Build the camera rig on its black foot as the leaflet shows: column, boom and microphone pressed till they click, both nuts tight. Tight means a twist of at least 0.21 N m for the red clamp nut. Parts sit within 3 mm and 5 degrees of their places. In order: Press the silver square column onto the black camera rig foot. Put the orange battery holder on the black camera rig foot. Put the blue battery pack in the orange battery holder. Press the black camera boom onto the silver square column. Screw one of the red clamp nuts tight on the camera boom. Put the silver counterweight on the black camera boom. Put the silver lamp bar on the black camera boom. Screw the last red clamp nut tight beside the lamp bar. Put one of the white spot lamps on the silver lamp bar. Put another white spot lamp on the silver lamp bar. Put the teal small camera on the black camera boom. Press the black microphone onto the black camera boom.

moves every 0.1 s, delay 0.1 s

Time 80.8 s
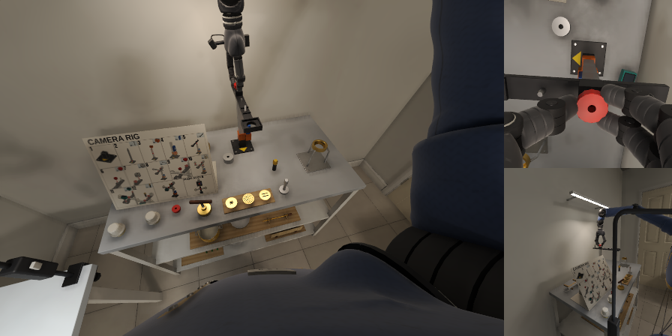C552 R484577420501600502492498600019t500480676i515522677m485520678e578478367

hold
R498500498500501500500
hold
hold
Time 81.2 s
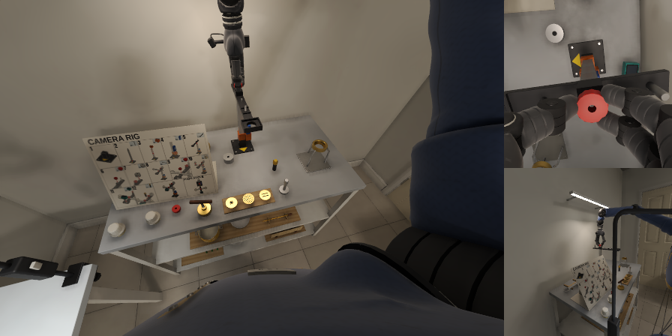C552 R484577420502600502495498600019t500480676i515522677m485520678e578479367

R497500498498500501500t500519492i500486495m500486495e498498499
R497500498497497501500t500506498i500496499m500496499e497495498
R498500498498480501500t500499500i500501500m500501500
R498500498499462501500t500498500i500502500m500502500e497493496
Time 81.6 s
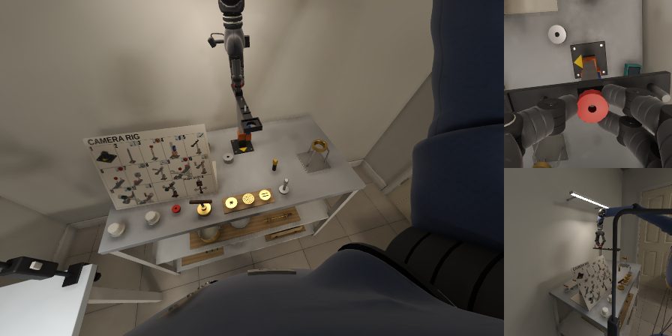C552 R484577420500600500475500597023t500478676i515524678m485522678e577477366

R499500498499454500500t500497500i500503500m500502500
R498500498499451500500t500495500i500504500m500504500e494491495
R498499499500451500500t500494500i500505500m500505500
R500498499500452500500i500501500m500504500e495489494
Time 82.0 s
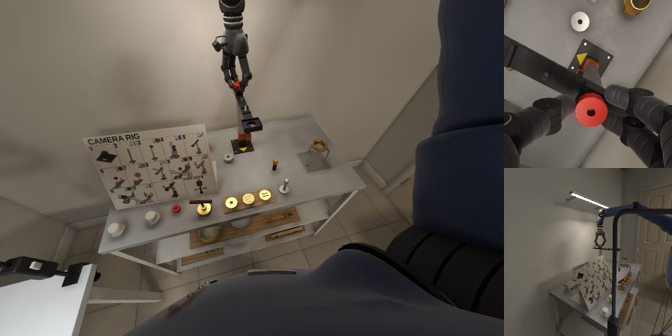C552 R484577420500600500423501563031t500473676i515528678m485526678e575471363

R501498500500452500500t500498500m500502500
R500497500500451500500e494489493
R500498500500451500500m500499500
R499498500500451500500e492488492
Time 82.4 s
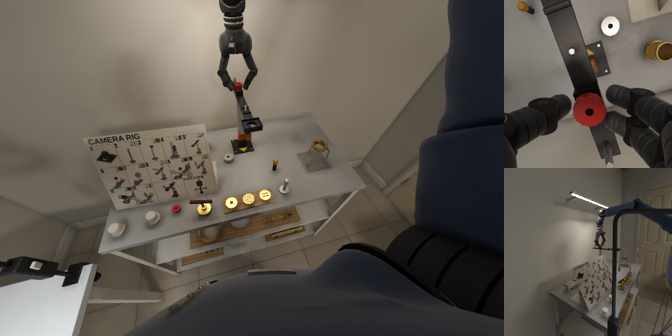C552 R484577420501600500400501495034t500471676i515527678m485528678e573466360

R499498500499450500500
R499498500500450500500e490488492
R499498500500451500500
R499499499500451500500e489488492
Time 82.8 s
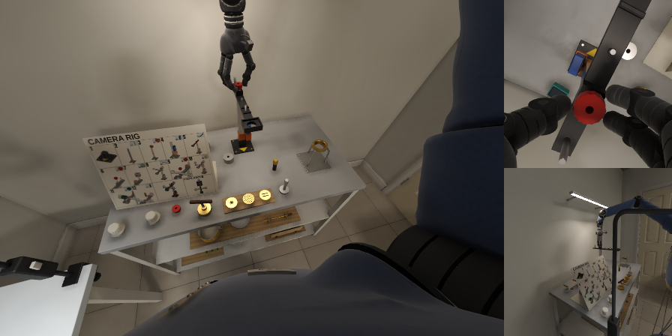C552 R484577421500600500431500428034t500471676i515527678m485527678e569460355

R498498499500450500500
R498498499500450500500e488488491
R498498499500449500500
R498498499500448501500e487488490
